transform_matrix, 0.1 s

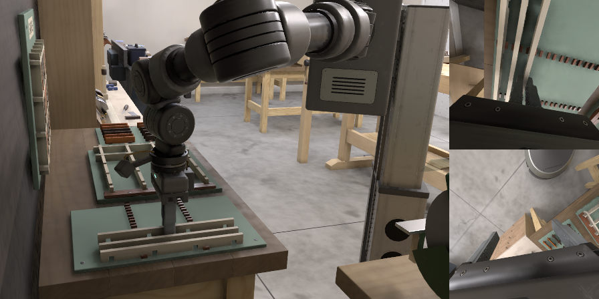R 400 -382 264, 0 0 -100, 0 100 0, 110. L 359 461 23, 0 0 -100, 51 -86 0, 7. Camera 101 1230 437, 19 -93 -30, -98 -21 4
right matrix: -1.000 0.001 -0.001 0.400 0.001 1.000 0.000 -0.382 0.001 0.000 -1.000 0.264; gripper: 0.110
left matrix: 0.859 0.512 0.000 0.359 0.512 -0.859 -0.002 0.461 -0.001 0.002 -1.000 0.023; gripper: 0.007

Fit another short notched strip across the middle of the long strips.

right matrix: -1.000 0.002 0.000 0.400 0.002 1.000 0.000 -0.382 0.000 0.000 -1.000 0.264
left matrix: 0.858 0.513 0.001 0.366 0.513 -0.858 -0.001 0.446 0.000 0.002 -1.000 0.050; gripper: 0.000
